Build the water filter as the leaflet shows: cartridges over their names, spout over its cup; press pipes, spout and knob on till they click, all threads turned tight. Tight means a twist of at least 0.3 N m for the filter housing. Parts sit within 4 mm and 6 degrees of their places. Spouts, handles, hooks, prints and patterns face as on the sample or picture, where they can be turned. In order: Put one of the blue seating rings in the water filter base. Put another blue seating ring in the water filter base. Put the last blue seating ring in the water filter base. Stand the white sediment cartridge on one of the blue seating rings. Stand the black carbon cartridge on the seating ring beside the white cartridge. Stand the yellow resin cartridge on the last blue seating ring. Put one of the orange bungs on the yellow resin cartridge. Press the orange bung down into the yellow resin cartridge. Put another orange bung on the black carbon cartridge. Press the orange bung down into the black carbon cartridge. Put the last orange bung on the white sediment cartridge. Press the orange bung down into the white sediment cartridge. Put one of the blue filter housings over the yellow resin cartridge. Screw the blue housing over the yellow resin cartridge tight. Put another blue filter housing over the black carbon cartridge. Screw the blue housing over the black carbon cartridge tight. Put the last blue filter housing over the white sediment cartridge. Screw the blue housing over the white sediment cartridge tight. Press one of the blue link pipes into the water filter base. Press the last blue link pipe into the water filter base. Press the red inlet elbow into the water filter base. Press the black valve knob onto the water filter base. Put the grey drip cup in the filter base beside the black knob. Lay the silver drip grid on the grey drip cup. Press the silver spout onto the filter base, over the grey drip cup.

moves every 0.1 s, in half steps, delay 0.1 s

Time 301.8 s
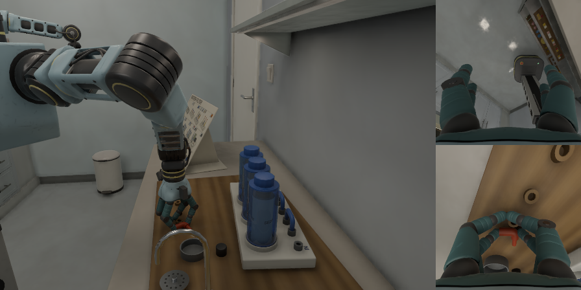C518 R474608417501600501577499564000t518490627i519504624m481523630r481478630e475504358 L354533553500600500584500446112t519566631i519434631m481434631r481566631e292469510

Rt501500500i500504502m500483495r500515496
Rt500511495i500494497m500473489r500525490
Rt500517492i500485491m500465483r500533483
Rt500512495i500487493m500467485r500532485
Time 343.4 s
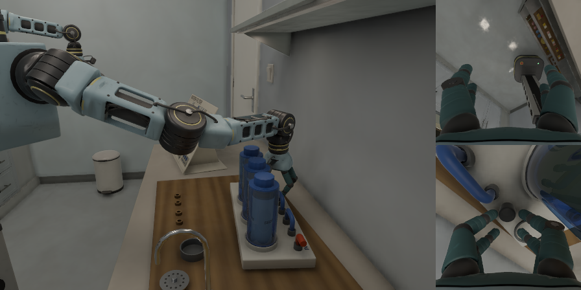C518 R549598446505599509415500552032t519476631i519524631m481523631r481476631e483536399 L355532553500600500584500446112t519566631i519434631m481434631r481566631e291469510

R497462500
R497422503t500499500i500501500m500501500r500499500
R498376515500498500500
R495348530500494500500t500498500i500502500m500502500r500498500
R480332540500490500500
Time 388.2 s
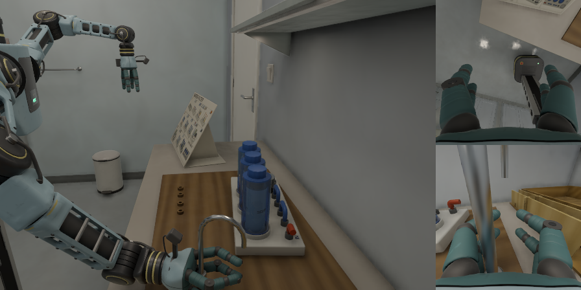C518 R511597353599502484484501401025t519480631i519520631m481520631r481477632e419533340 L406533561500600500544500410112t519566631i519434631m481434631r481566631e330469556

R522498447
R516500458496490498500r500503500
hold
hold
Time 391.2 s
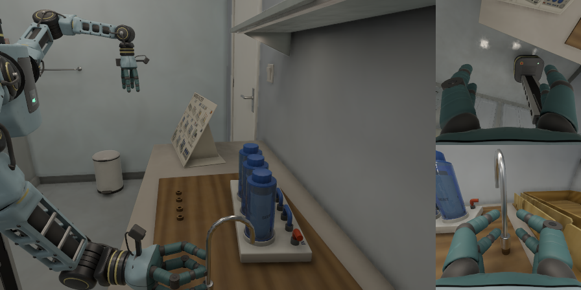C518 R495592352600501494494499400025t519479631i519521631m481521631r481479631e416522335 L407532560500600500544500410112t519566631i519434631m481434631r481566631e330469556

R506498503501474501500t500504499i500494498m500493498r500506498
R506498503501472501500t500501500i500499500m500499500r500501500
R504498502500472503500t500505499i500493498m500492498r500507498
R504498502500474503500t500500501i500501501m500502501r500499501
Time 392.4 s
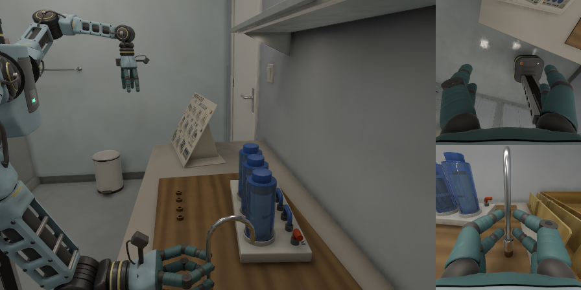C518 R497592353598503517517500402011t519487631i519514631m481514631r481486631e416519334 L407532560500600500544500410112t519566631i519434631m481434631r481566631e330469556

Rt500506500i500496500m500494500r500505500
Rt500501499i500501500m500499499r500505500
Rt500505498i500495498m500493497r500505498
Rt500512494i500483492m500482491r500515493
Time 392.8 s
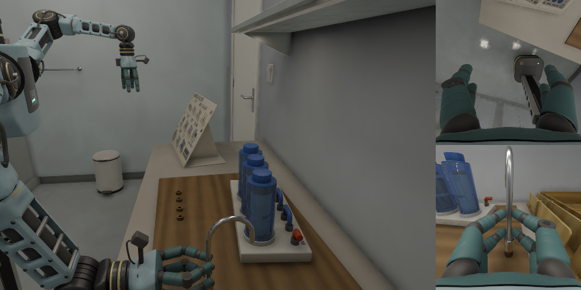C518 R497592353598503517517500402007t519490632i519514631m481512632r481489632e416519334 L407532560500600500544500410112t519566631i519434631m481434631r481566631e330469556

Rt500518491i500473486m500472485r500523486
Rt500519489i500471484m500470482r500526484
Rt500519490m500471483
Ri500473484r500525485
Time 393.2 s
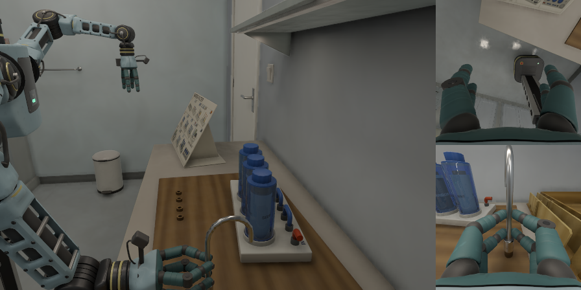C518 R497592353598503517517500402003t519492631i519511631m481511631r481491630e416519334 L407532560500600500544500410112t519566631i519434631m481434631r481566631e330469556

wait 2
R497484500
R497472500
R497460500
R499460501
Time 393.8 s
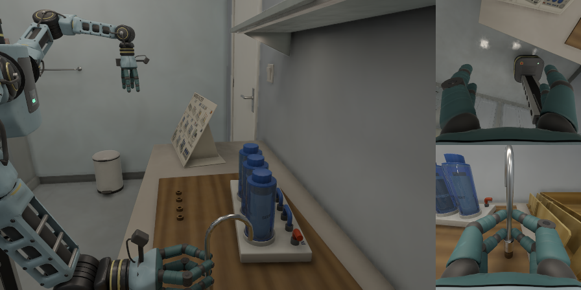C518 R497590353598503517517500402003t519492631i519511630m481511631r481491630e416518334 L407532560500600500544500410112t519566631i519434631m481434631r481566631e330469556

R499470501
R499482501
R497492500500500497500
hold
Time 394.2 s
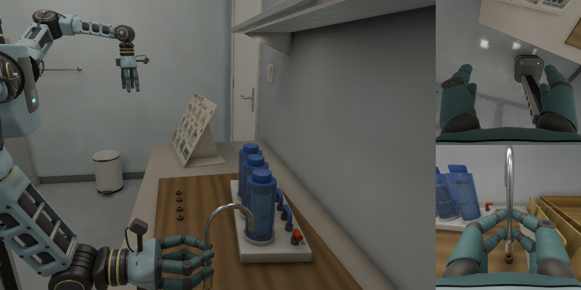C518 R497585353598503517517500402003t519492631i519511630m481511631r481491630e416513334 L407532560500600500544500410112t519566631i519434631m481434631r481566631e330469556

hold
hold
R492476518
R486454540
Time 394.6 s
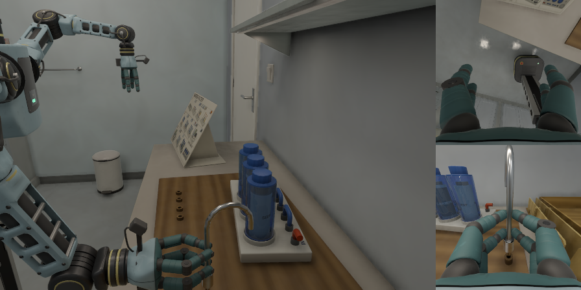C518 R497585353598502517517500402003t519492631i519511630m481511631r481491630e416513334 L407532560500600500544500410112t519566631i519434631m481434631r481566631e330469556

R481446583500502500500
R480452622500504500500
R482458645501506499500
R487458651500506497500
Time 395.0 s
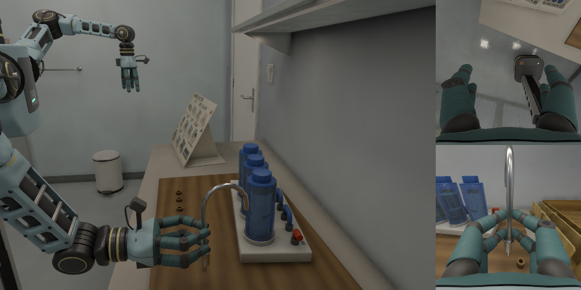C518 R495579363599502516516500401003t519492631i519511630m481511631r481491630e415508333 L407532560500600500544500410112t519566631i519434631m481434631r481566631e330469556

R493458651500504497500
R497462650499504499500t500517491
R504464652500504500500
R511466650500506500500
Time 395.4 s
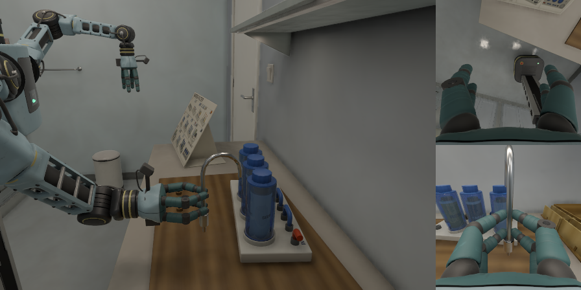C518 R494573387599502512512500401003t519492631i519511630m481511631r481491630e417515335 L407532560500600500544500410112t519566631i519434631m481434631r481566631e330469556

R517468651501506499500e535608555
R523472651500506497500
R528478651499504499500
R534484651499504499500
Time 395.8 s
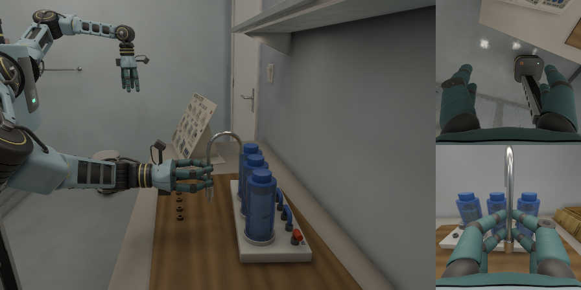C518 R497568411600501508508500400003t519492631i519511630m481511631r481491630e422531342 L407532560500600500544500410112t519566631i519434631m481434631r481566631e330469556

R541492650500504500500
R545500649500506500500
R551512646500506500500e542564649
R555522642499506499500
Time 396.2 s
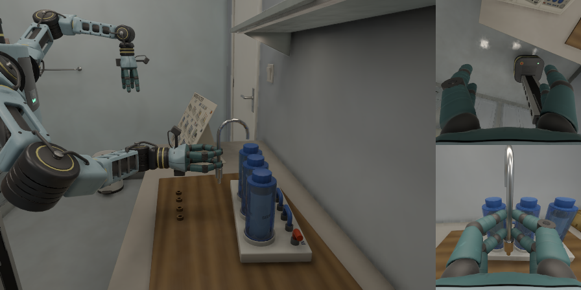C518 R504566434600501504504499400003t519492631i519511630m481511631r481491630e428548360 L407532560500600500544500410112t519566631i519434631m481434631r481566631e330469556

R570530640500506497500
R581534635
R575550602500502500500
R557560564
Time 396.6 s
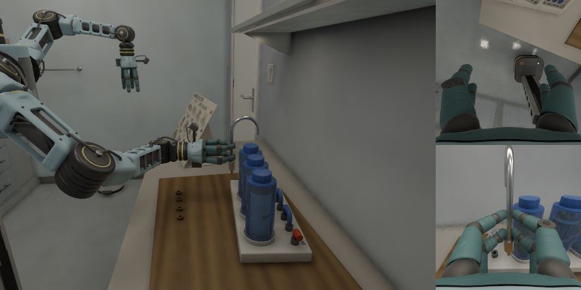C518 R515570457600500500500499400003t519492631i519511630m481511631r481491630e434555386 L407532560500600500544500410112t519566631i519434631m481434631r481566631e330469556

R533552527
hold
R506514497500500500500
hold
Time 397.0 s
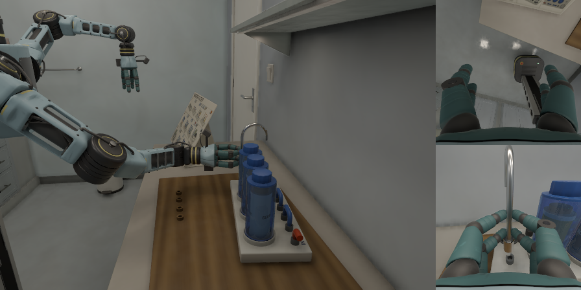C518 R522578465600500500500499400003t519492631i519511630m481511631r481491630e434555400 L406533561500600500544500410112t519566631i519434631m481434631r481566631e330469556

hold
hold
hold
hold
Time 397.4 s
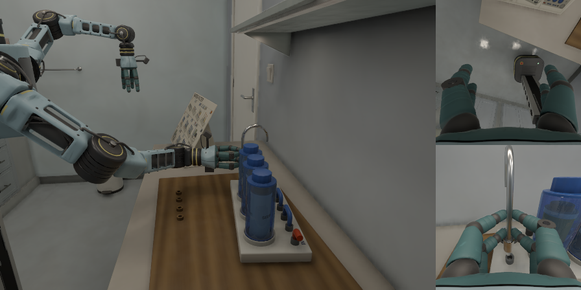C518 R523579465600500500500499400003t519492631i519511630m481511631r481491630e434555401 L406532561500600500544500410112t519566631i519434631m481434631r481566631e330469556

hold
R500500494
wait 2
R499498496t500516492i500472483m500471482
hold
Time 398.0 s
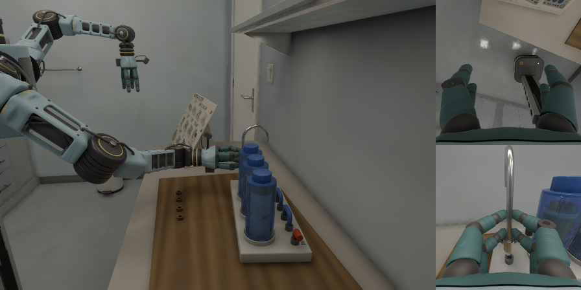C518 R523579465600500500500499400003t519492631i519511630m481511631r481491630e434555400 L406532561500600500544500410112t519566631i519434631m481434631r481566631e330469556

hold
hold
R499506499499506501500
R497514500498512504500
R497522500
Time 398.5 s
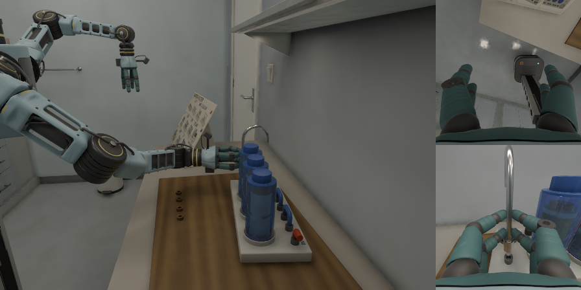C518 R523579465600500498498499400003t519492631i519511630m481510631r481491630e434555400 L406532560500600500544500410112t519566631i519434631m481434631r481566631e330469556

R496524498
R497518497
hold
hold
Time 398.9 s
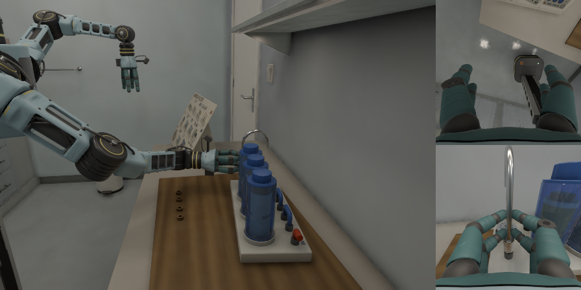C518 R523583465600502494494498400003t519492631i519511630m481510631r481491630e433555405 L406533561500600500544500410112t519566631i519434631m481434631r481566631e330469556

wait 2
R499506499t500524486i500463473m500462471r500535474
R499514499t500527483i500459468m500458466r500539469
R497522497500498500500i500459467m500458465r500539468
R497526497
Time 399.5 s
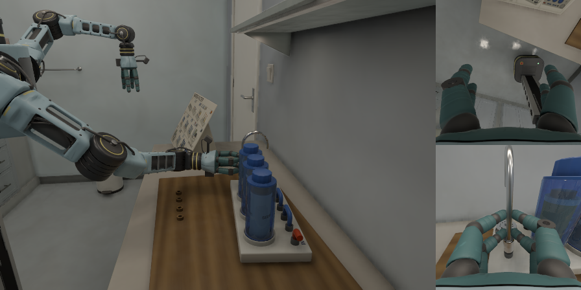C518 R523584465600502494494498400002t519492631i519511630m481510631r481491630e432555405 L406532561500600500544500410112t519566631i519434631m481434631r481566631e330469556

hold
R500524497t500529480i500460468m500458466
hold
hold
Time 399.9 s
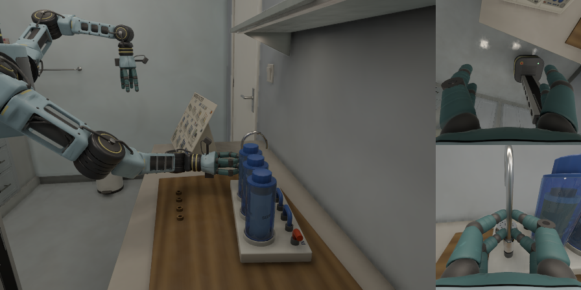C518 R522584465600500495495498400002t519492630i519511630m481510631r481491630e432555407 L406532560500600500544500410112t519566631i519434631m481434631r481566631e331469556

hold
R500514497
R500506497
R500496497
R499490496
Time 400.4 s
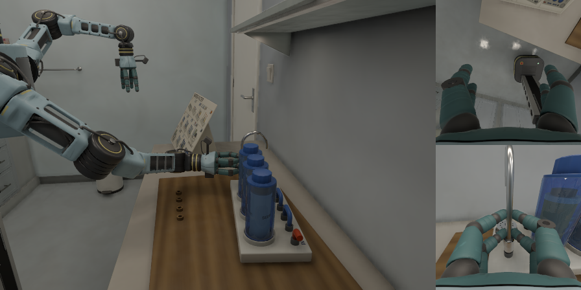C518 R522584465600501495495498400002t519493630i519511630m481510631r481492630e432555406 L406532560500600500544500410112t519566631i519434631m481434631r481566631e331469556

R497490497
hold
hold
hold
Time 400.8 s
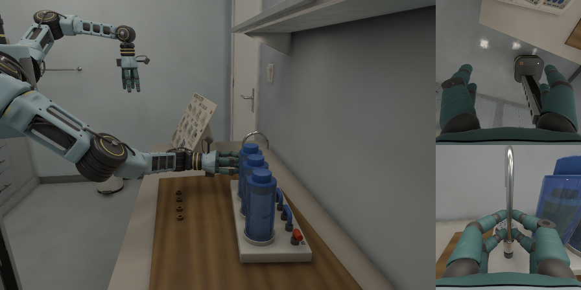C518 R523584465600502495495498400002t519493630i519511630m481510631r481492630e433556404 L407533561500600500544500410112t519566631i519434631m481434631r481566631e330469556

hold
R494494497t500523486i500467478m500466477r500532478
R494496497t500508496i500488494m500487494r500512494
Rt500499500i500501500m500501500r500499500
Rt500497500i500503500m500503500r500497500
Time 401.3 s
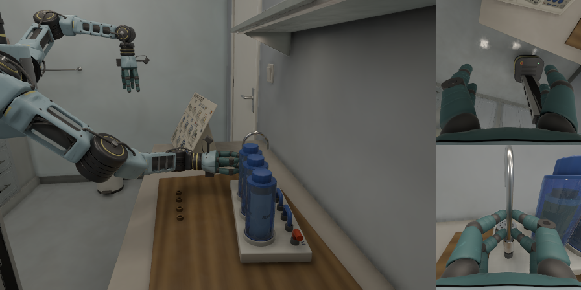C518 R523584465600502495495498400004t519492630i519511630m481511631r481491630e433556404 L407532561500600500544500410112t519566631i519434631m481434631r481566631e330469556

R497498497t500496500i500505500m500505500r500496500
Rt500488500i500511500m500510500r500489500
Rt500488500r500489500
Rt500492500i500505500m500506500r500493500
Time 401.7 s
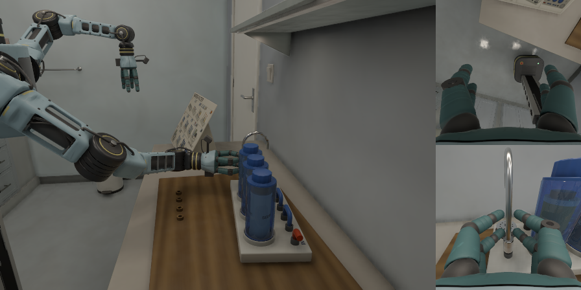C518 R522584465600502495495498400019t519483631i519519631m481517631r481484631e433556404 L406532560500600500544500410112t519566631i519434631m481434631r481566631e330469556

Rt500498500
hold
hold
R472498499t500499501i500501501m500501500r500498501
R445498502t500497501i500502501m500503500r500497501
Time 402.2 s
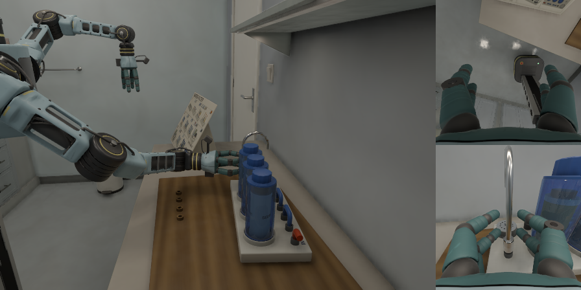C518 R523584465600502495495498400027t519479631i519522631m481521631r481479631e433556404 L406532561500600500544500410112t519566631i519434631m481434631r481566631e330469556

R420498508500496500500t500497500i500502500r500497500
R414498519500490503500t500497500i500503500m500503500r500497500
R424498538500472511500
R437496561501452521500t500498500i500503500m500502500r500497500
